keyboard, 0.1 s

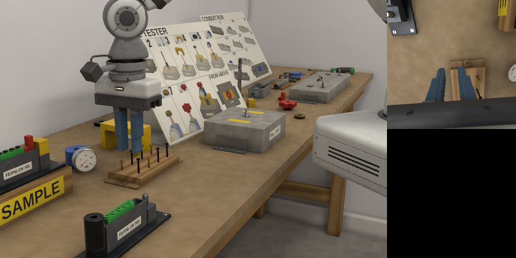R -113 271 831, 1 100 -1, -89 1 46, 18. Camera 362, 0 28 96, 100 0 0

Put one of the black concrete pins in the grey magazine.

> a1 f2 w9
